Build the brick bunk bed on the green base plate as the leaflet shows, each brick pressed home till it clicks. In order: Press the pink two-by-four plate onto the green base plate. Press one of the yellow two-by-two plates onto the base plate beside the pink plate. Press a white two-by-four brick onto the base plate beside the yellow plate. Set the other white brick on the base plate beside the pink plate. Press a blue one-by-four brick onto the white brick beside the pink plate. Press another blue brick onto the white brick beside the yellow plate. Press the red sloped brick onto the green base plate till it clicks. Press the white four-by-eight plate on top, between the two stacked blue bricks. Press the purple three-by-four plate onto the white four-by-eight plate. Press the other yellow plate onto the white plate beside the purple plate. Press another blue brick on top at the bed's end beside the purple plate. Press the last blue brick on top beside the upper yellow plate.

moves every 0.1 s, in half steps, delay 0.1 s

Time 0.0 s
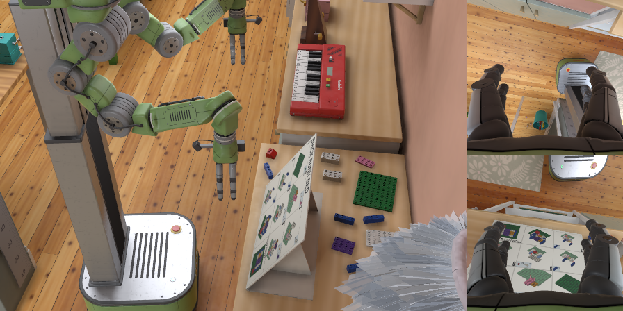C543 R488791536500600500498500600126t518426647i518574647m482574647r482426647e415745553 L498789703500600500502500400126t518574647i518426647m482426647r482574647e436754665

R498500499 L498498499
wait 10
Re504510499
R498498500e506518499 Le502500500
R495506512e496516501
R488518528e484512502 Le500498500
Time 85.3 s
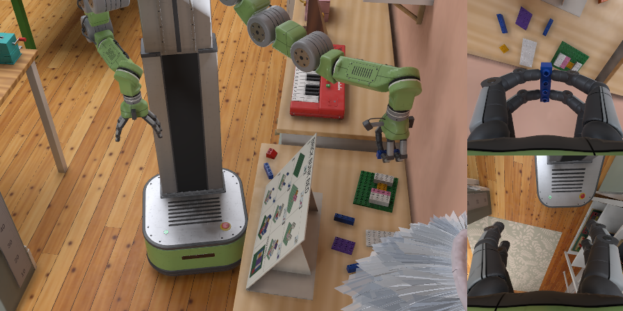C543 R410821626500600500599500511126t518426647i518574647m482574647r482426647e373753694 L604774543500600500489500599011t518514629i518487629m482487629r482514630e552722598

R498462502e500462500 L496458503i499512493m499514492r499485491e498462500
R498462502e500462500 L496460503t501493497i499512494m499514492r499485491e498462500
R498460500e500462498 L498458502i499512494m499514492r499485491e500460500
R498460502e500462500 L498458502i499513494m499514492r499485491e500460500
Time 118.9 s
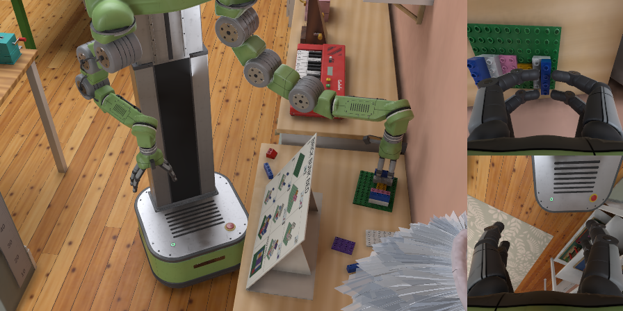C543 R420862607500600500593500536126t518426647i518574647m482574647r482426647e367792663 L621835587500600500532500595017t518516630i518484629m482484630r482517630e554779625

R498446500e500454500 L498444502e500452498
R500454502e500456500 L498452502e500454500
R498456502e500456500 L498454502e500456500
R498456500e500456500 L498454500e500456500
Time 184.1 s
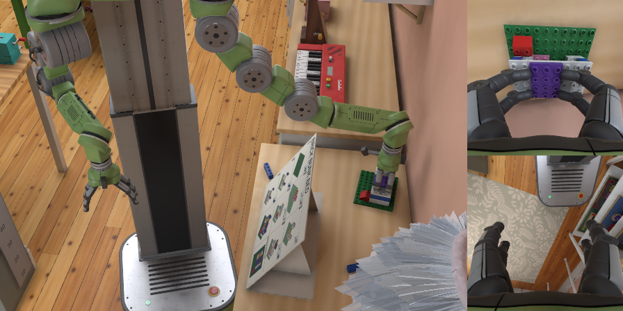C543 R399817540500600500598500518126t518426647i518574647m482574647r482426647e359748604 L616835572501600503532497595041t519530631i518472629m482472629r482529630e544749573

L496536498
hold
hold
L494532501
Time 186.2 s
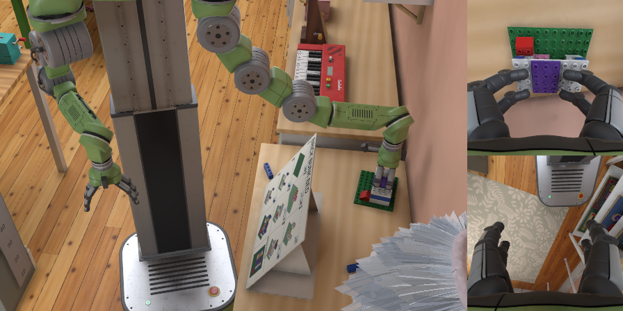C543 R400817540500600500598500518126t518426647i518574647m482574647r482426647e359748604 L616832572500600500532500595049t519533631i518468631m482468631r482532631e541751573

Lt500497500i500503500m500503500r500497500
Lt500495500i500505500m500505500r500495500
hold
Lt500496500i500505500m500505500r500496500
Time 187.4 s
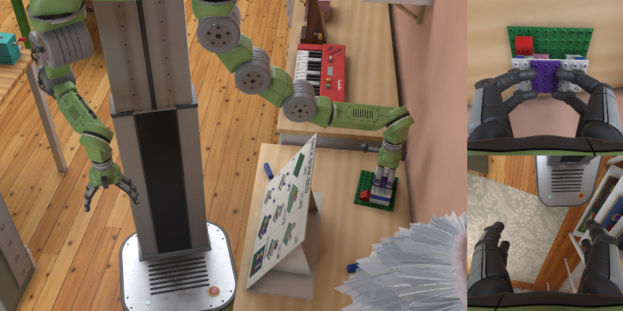C543 R400817539500600500598500518126t518426647i518574647m482574647r482426647e359748604 L616833572500600500532500595022t519520631i518483631m482482631r482516631e541751573

Lt500496500i500505500m500505500r500494500
Lt500496500i500505500m500505500r500494500
Lt500496500i500505500m500505500r500494500
Lt500495499i500505500m500505500r500494499
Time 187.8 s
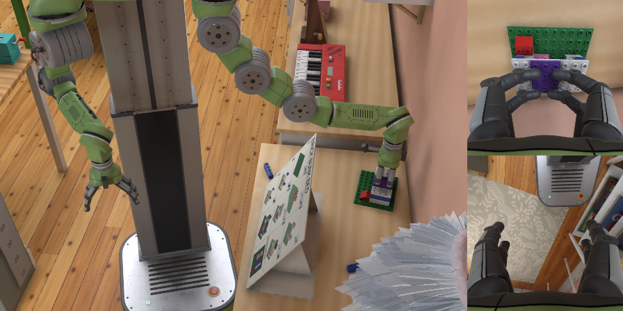C543 R400817539500600500598500518126t518426647i518574647m482574647r482426647e359748604 L616833572500600500532500595012t519516631i518488631m482488631r482509631e541751573

Lt500495499i500505500m500505500r500495499
Lt500495500i500505500m500506500
Lt500496500i500505500r500498500
Lt500496500m500504499
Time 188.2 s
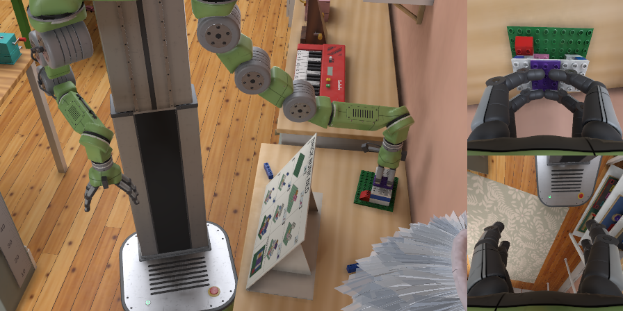C543 R400817539500600500598500518126t518426647i518574647m482574647r482426647e359748604 L616833572500600500532500595000t519510631i518494631m482493632r482506631e541751573

Lt500495500
L498508500t500495500
L498516500t500498498i500505497m500506497r500495497
L498520500t500498498i500505497r500494497
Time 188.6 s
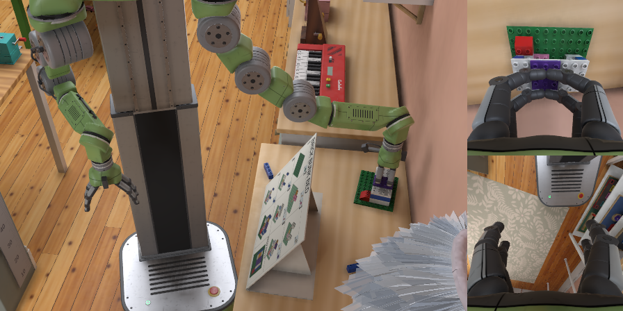C543 R400817539500600500598500518126t518426647i518574647m482574647r482426647e359748604 L616834572500600500532500595000t519506631i518494631m482494631r482506631e542751574

L496526500t500497497i500508495m500509495r500492495
L494532501t500492495i500513492m500514492r500486492
L494540501t500489493i500518488m500520487r500481487
Lm500520488r500481488
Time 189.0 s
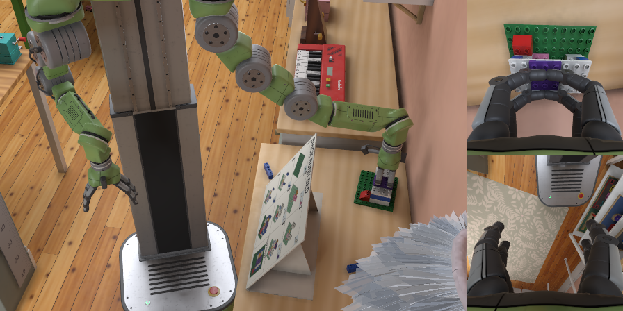C543 R399817540500600500598500518126t518426647i518574647m482574647r482426647e359747604 L617835572502600500532500595000t519506629i518496628m482494629r482506630e544749574

L494538501i500518490m500519489
hold
hold
hold
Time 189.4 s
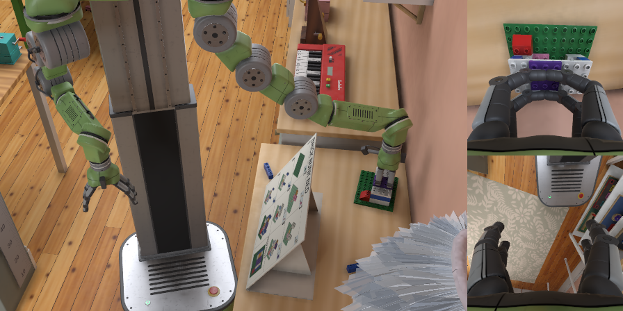C543 R399817540500600500598500518126t518426647i518574647m482574647r482426647e358748604 L617835572502600500532500595000t519506628i518496628m482495628r482505629e544749574

L494518501
L494502501
L494500501
hold
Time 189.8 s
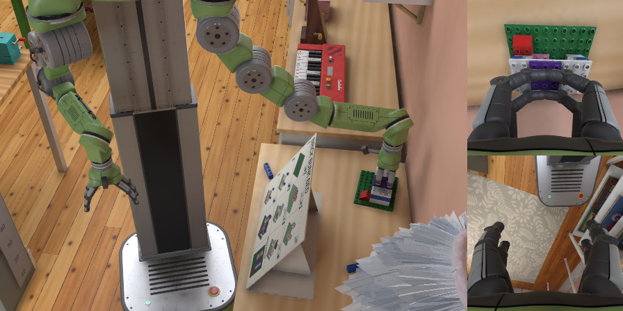C543 R401817539500600500598500518126t518426647i518574647m482574647r482426647e359748604 L617835572500600500532500595000t519507629i518497630m482495629r482505630e542751574

hold
hold
Li500517488
R500490500e500490500 L498492500e502490500
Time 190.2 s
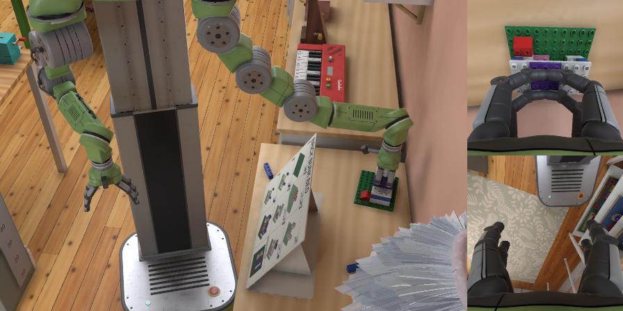C543 R400817540500600500598500518126t518426647i518574647m482574647r482426647e359748604 L616835572500600500532500595000t519507630i518497630m482495630r482505630e542751574

R500476498e500476500 L498478500e502476500
R498470498e500468500 L500466500e502466500
R496474500e500472500 L498470500r500481487e502470500
Re500486500 L496484498t499491494i500514490m500516489r500484489e500484500
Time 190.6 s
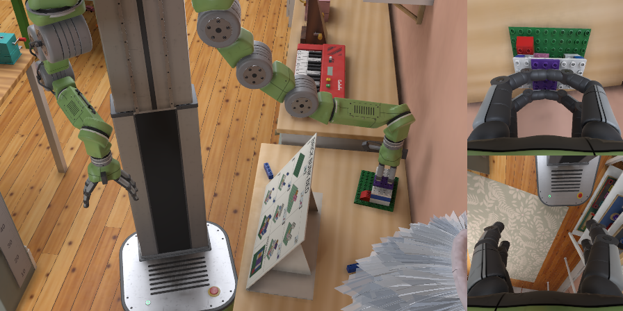C543 R400811539500600500598500518126t518426647i518574647m482574647r482426647e359742604 L616829572500600500532500595000t519507630i518497630m482495630r482505630e542745574

R498498500 Lt499495497i500508495m500509494r500490494e500496500
Lt500500499i500501499m500503498r500497498
Lt500501499i500500499m500502498r500498498
Lt500501499m500502498
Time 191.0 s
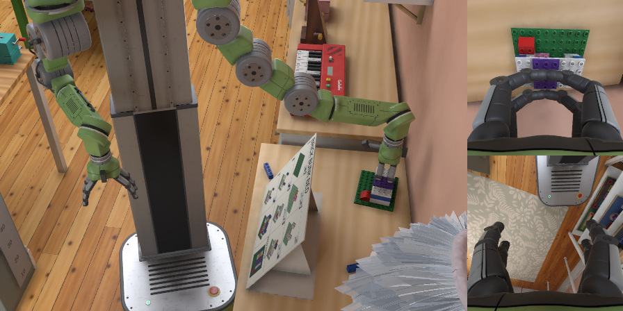C543 R400810539500600500598500518126t518426647i518574647m482574647r482426647e359742604 L616829572500600500532500595000t518508630i518496630m482494630r482506631e542745573

Lm500502498 B501500500
B507498497
L498498500t500499500 B520495493
Lr500498499 B534491488
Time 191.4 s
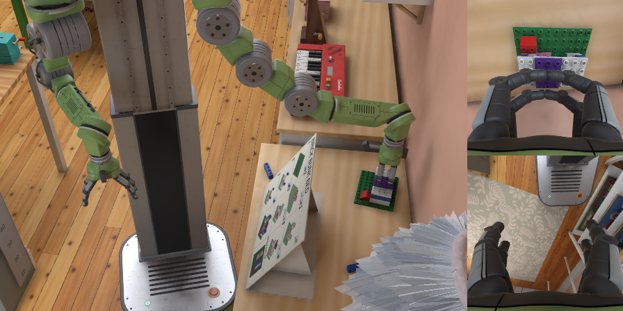C543 R399810536500600499599500516126t518426647i518574647m482574647r482426647e359742601 L616829565500600499534501594000t518509630i518495629m482494630r482506630e542745569

B544488484
Lm500502499 B550486483
Lt500498500 B548487484
Li500502500 B539489486
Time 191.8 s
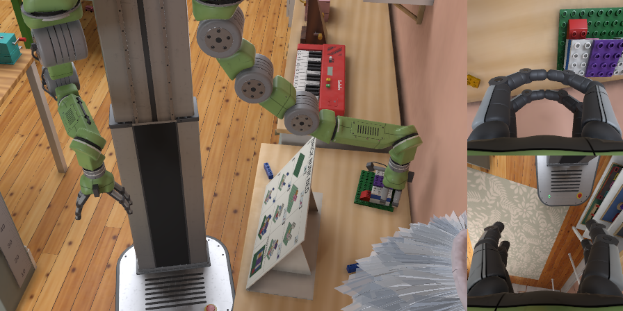C543 R397810518499600499599501512126t518426647i518574647m482574647r482426647e363743585 L614829537499600500538500593000t518509630i518495630m482494630r482506630e536746542

R481504493 Li500502499 B526493490
R487502508 Lt500499499 B512496493
R503500506498500502500
R515500493
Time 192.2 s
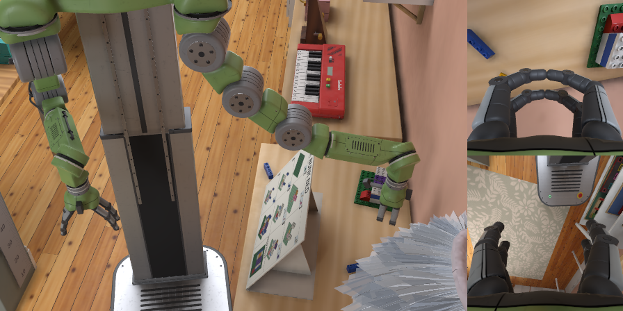C543 R390810512500600499600500510126t518426647i518574647m482574647r482426647e361744577 L609827527501600500540500592000t518508630i518495630m482494630r482506630e538744532

R514502487
hold
R494506489
hold
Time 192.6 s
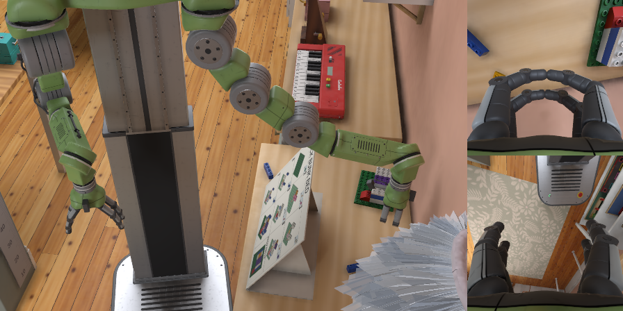C543 R394810510499600500599501510126t518426647i518574647m482574647r482426647e362745576 L611829526500600500540500592000t518508630i518495630m482494630r482506630e538744532

hold
hold
hold
R501502494 L504510477499498496500t500498499i500503499
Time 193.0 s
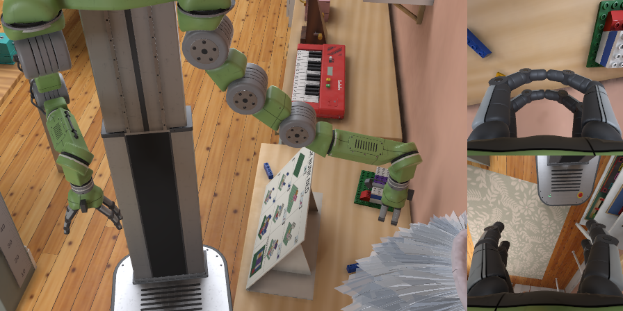C543 R393810511499600499599501510126t518426647i518574647m482574647r482426647e361745576 L611828527500600500539500592000t518508630i518495630m482494630r482506630e538744532

L500516453496496490500
L499520435496494487500
L499522423495494485500
L500526415493492481500
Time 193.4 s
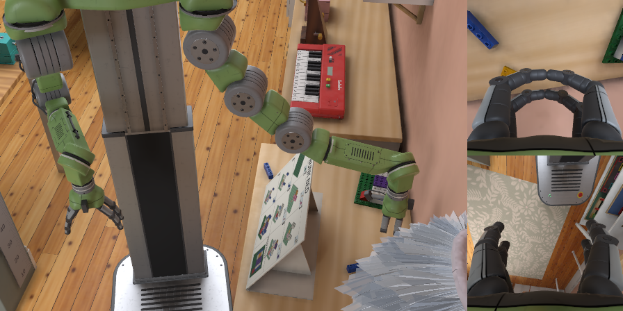C543 R393810511500600499599501510126t518426647i518574647m482574647r482426647e362745576 L611832512511599497535499593000t518508630i518496630m482494630r482506630e534747527

L503528410491492481500i500502499
R497504496 L503528418493494483500
L505524432493494485500m500501499r500499499
L504520453494494489500
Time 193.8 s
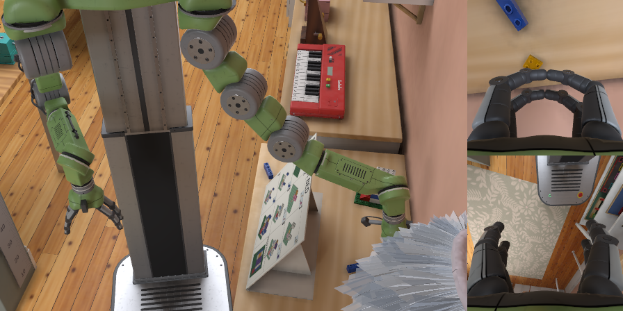C543 R393810511499600499599501510126t518426647i518574647m482574647r482426647e362745576 L611837496523597493531500595000t518508630i518496630m482493630r482507630e530749521

L503512469
L501508484499500496500m500502499r500498499
L503506493500500498500
hold
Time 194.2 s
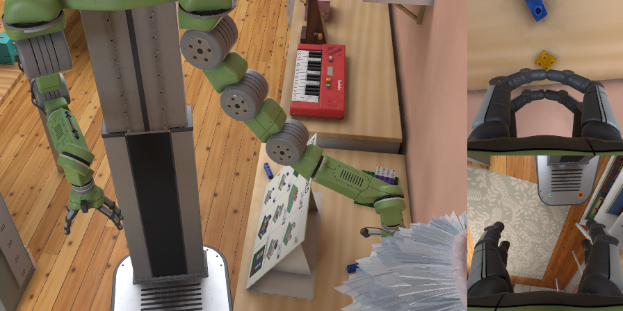C543 R393810511500600499599501510126t518426647i518574647m482574647r482426647e362745576 L611837493525597492530500595000t518508630i518496630m482493630r482507630e530749520

Lt500499500
hold
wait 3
L503508495
L505510493
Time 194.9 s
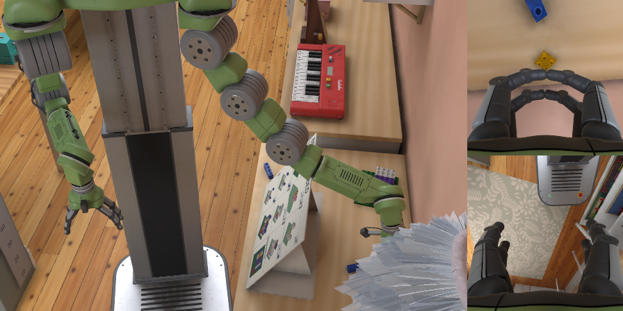C543 R393810511500600499599501510126t518426647i518574647m482574647r482426647e362745576 L611838493525597492530500595000t518509630i518496630m482493630r482507630e530749520

hold
Lr500497499
Lm500503499
Lt500498499
L504512497
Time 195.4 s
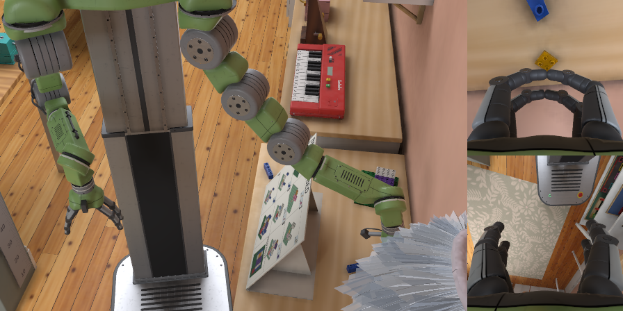C543 R393810511499600499599501510126t518426647i518574647m482574647r482426647e362745576 L612838493525597492530500595000t518509630i518496630m482493630r482506630e531748520

L508528497499500496500
L509536494
L509532494499498496500
L511522494499500496500
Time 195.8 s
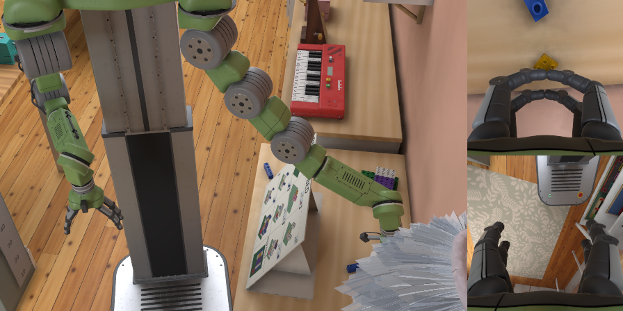C543 R393810511499600499599501510126t518426647i518574647m482574647r482426647e362745576 L613843493527596491530500596000t518508630i518495630m482494630r482506630e534745518

L505522495500500498500
L505520495
L505520495t500499499
L507518495500500498500m500502499
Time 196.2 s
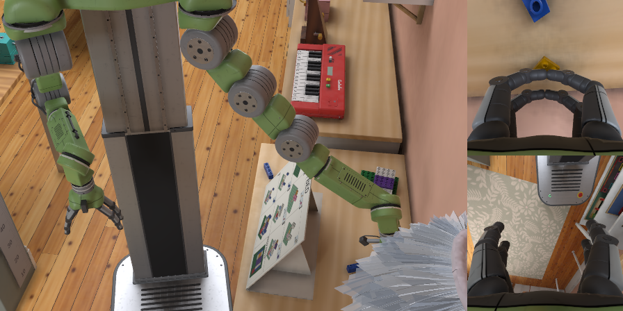C543 R393810511500600499599501510126t518426647i518574647m482574647r482426647e362745576 L612846493528595491530500595000t518508630i518496630m482494630r482506630e537743517

L507516495
L506516497t500497498i500505497m500505497r500495497
Lt500496498i500506497m500507496r500494496
Lr500493496
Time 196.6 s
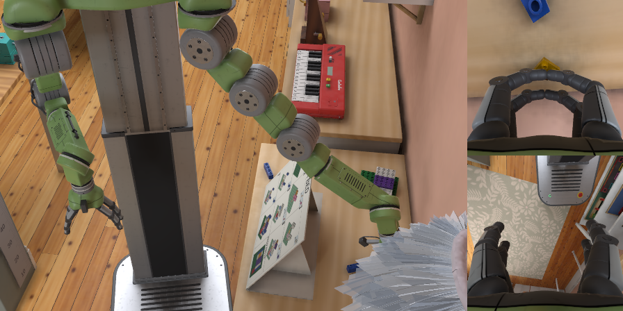C543 R393810511500600499599501510126t518426647i518574647m482574647r482426647e362745576 L613846493529595491530500596000t518508629i518496629m482494630r482506630e537743517

Lm500507497r500493497
hold
Lt500496499
hold
L504516499500500502500m500508496r500492496
L498516511503500508500i500506497
L490518522504500512500
L485516529504500512500i500507497
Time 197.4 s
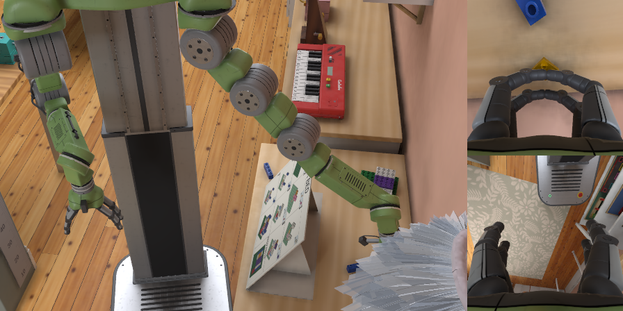C543 R393810511500600499599501510126t518426647i518574647m482574647r482426647e362745576 L611846496525597492530500596000t518507629i518496630m482494631r482506631e537743519

L481516534504500513500m500508496
L478516538505500515500
L478514538505500515500
L476514539505500517500
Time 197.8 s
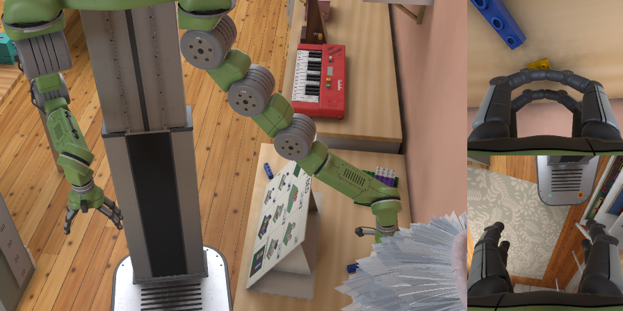C543 R393810511500600499599501510126t518426647i518574647m482574647r482426647e362745576 L606847504515599495529500596000t518507630i518496630m482494631r482506631e534747523

L476514539507500515500
L478514536507500515500
L477514534504500513500
L481512530504500512500
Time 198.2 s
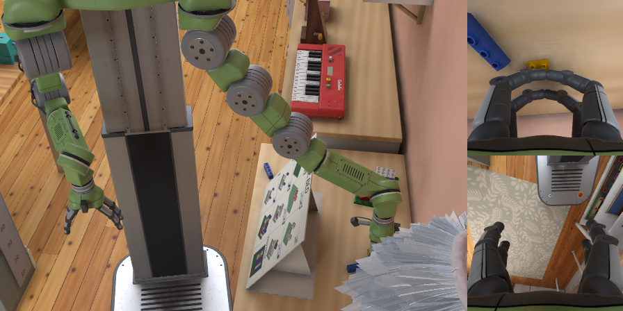C543 R393810511500600499599501510126t518426647i518574647m482574647r482426647e362745576 L602847512505600498529500596000t518507630i518496630m482494631r482506631e534747526

L486512523504500510500
hold
L498512500
L498512498
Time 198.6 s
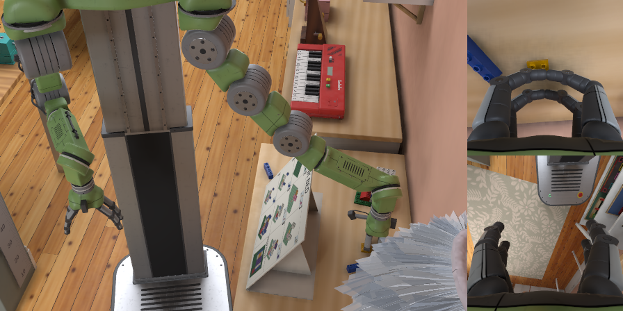C543 R393810511500600499599501510126t518426647i518574647m482574647r482426647e362745576 L599847516501600500529500596000t518507630i518496630m482494631r482506631e534747527

hold
hold
L499512508
L499512518
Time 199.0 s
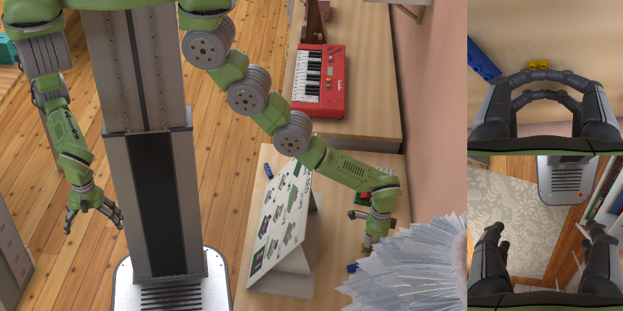C543 R393810511500600499599501510126t518426647i518574647m482574647r482426647e362745576 L599847517501600500529500596000t518507630i518496630m482494631r482506631e534748527

L500510522
L499510520
L502510512
Li500506497r500492496
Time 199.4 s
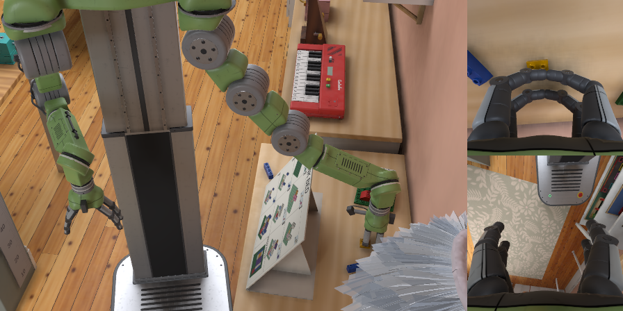C543 R393810511500600499599501510126t518426647i518574647m482574647r482426647e362745576 L599847521500600500529500596000t518507630i518496630m482494631r482506631e533749529

L500500500t500502499i500499499m500501498r500499498
L500488498t500512502i500486501m500487500r500513500
L503462491500492502500t500520501i500477501m500478500r500522500
L502442488500484502500t500518501i500478501m500479500r500521500
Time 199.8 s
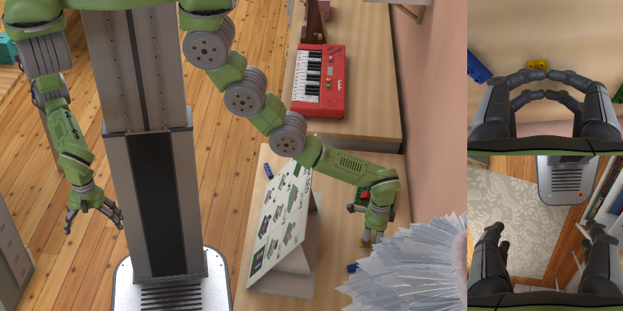C543 R393810511499600499599501510126t518426647i518574647m482574647r482426647e362745576 L599841520500600500525500597024t518522631i518482631m482481631r482519631e530751530

L498452488500484500500m500486500r500514500
L496472490500486500500
L499490494
hold
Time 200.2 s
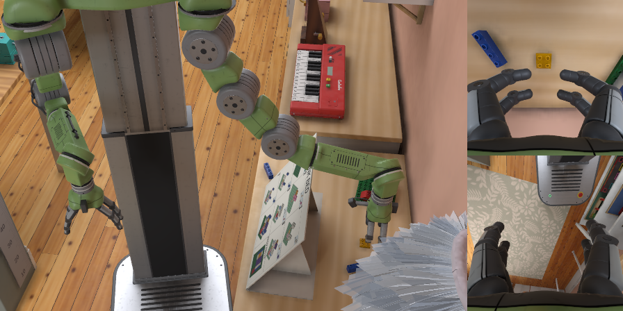C543 R393810511500600499599501510126t518426647i518574647m482574647r482426647e362745576 L598835519500600500518500598041t518529631i518472631m482472631r482528631e526753530

hold
hold
L500502498
hold
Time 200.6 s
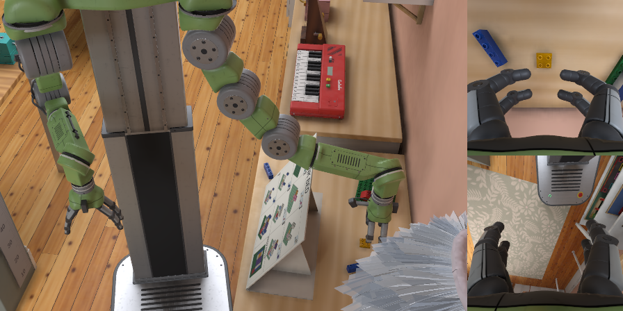C543 R393810511499600499599501510126t518426647i518574647m482574647r482426647e362745576 L598835519500600500518500598041t518529631i518472631m482472631r482529631e526753530

hold
hold
hold
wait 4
L499534494502500500500
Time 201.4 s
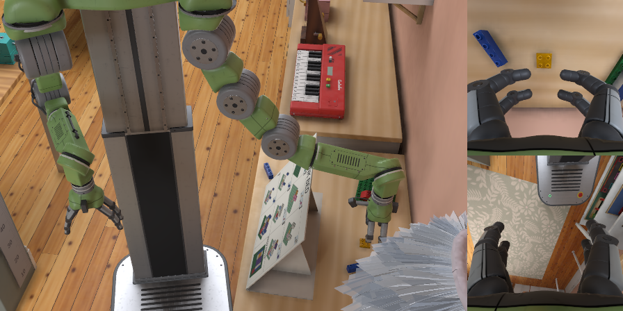C543 R393810511500600499599501510126t518426647i518574647m482574647r482426647e362745576 L599836519500600500518500598041t518529631i518472631m482472631r482529631e526753530

L499562492
L499560494
L503544495
L504534497
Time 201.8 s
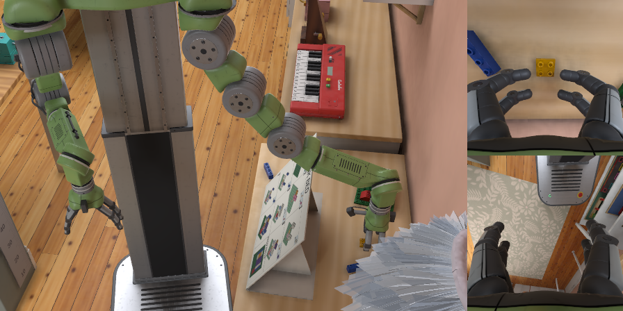C543 R393810511499600499599501510126t518426647i518574647m482574647r482426647e362745576 L598847518500600500518500598041t518529631i518472631m482472631r482529631e532750528

L504524497
L502516498
L504512497
hold
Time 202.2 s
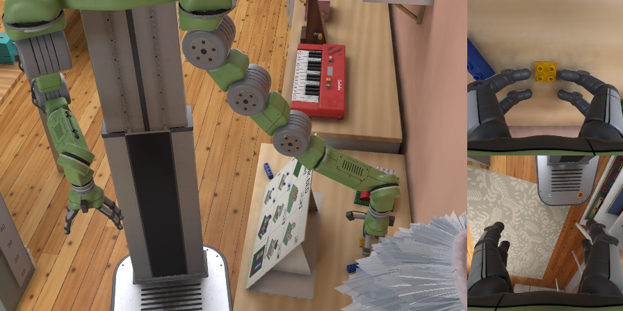C543 R393810511500600499599501510126t518426647i518574647m482574647r482426647e362745576 L598849519500600500518500598041t518529631i518472631m482472631r482529631e534748528

hold
hold
Lt500493500i500506500m500506500r500494500
Li500511500m500511500r500489500
Lr500489500
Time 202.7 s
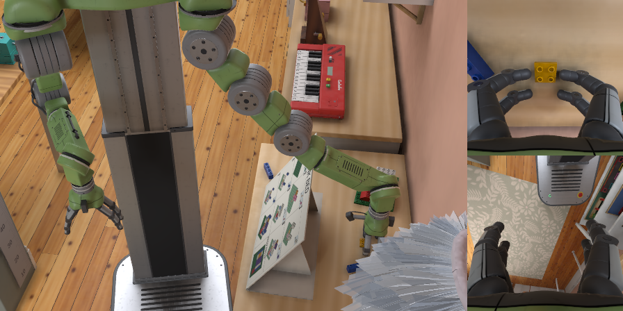C543 R393810511499600499599501510126t518426647i518574647m482574647r482426647e362745576 L598849519500600500518500598032t518524631i518476631m482476631r482524631e534748528

Li500505500m500505500r500495500
Lt500503499i500501499m500500499r500500499
Lt500500498i500504497m500502498r500498498
Li500505497m500503498r500497498
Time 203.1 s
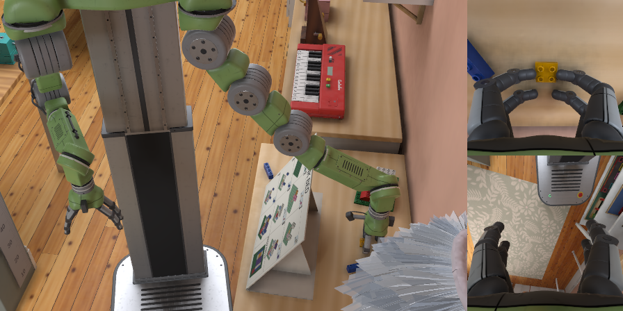C543 R393810511499600499599501510126t518426647i518574647m482574647r482426647e362745576 L598849519500600500518500598027t518524630i518481630m482482629r482518629e534748528

Lt500496499i500507498m500506498r500494498
Lm500505499
Lt500496499
Lr500498500
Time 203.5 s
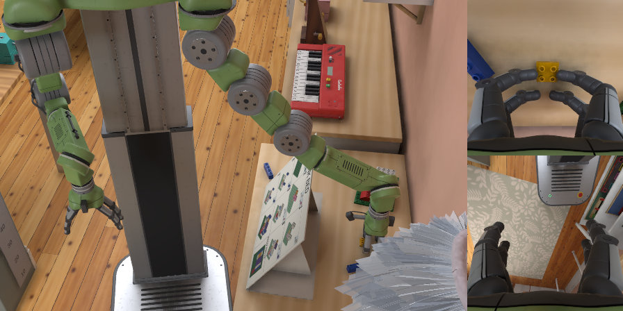C543 R393810511500600499599501510126t518426647i518574647m482574647r482426647e362745576 L598849519500600500518500598026t518523630i518482630m482487628r482514628e534748528

hold
Li500506498
L504506497
L502504498
L502498498
L504490497
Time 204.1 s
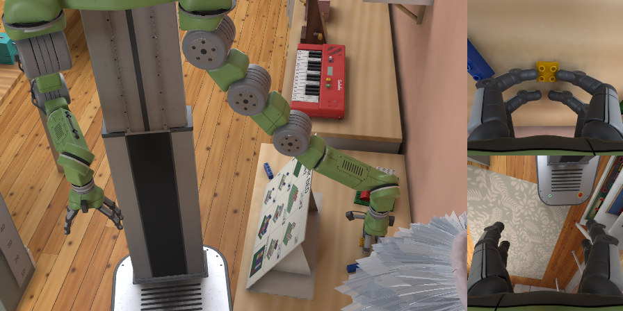C543 R393810511499600499599501510126t518426647i518574647m482574647r482426647e362745576 L598848519500600500518500598025t518523630i518482630m482487628r482513628e533749528

L504488497
L502494498
L501498496
hold
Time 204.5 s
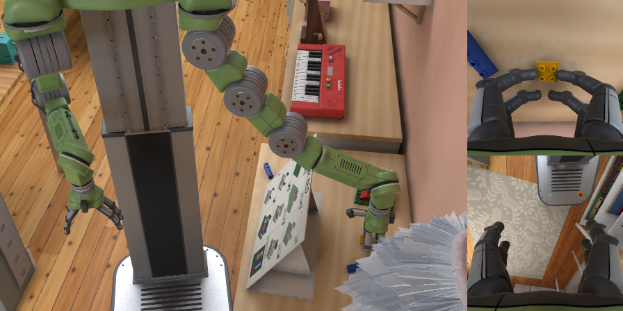C543 R393810511500600499599501510126t518426647i518574647m482574647r482426647e362745576 L598846518500600500518500598025t518523630i518482630m482487628r482513628e531750529

L504504497
hold
hold
hold
L502492498
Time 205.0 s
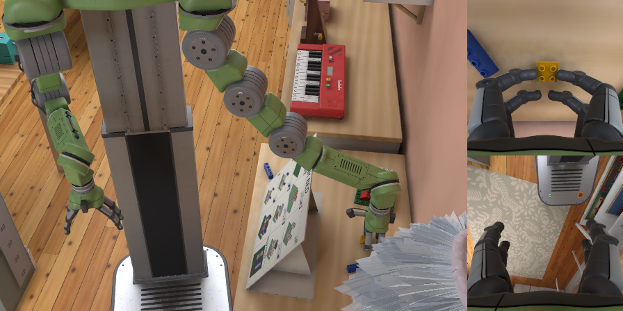C543 R393810511499600499599501510126t518426647i518574647m482574647r482426647e362745576 L598846519500600500518500598025t518523630i518482630m482487628r482513628e531750528

L502474498500496500500
L503446506500478500500
L506424513500458500500
L510424521500444500500
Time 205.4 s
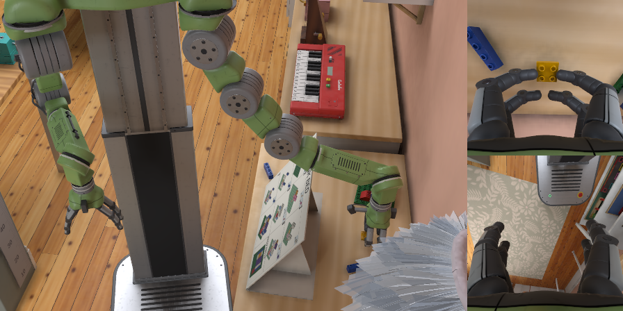C543 R393810511499600499599501510126t518426647i518574647m482574647r482426647e362745576 L599836520500600500506500600025t518523630i518482630m482487628r482513628e526753530

L513434530500438502500
L516444536500436502500
L516450536500438500500
L516452536500438500500
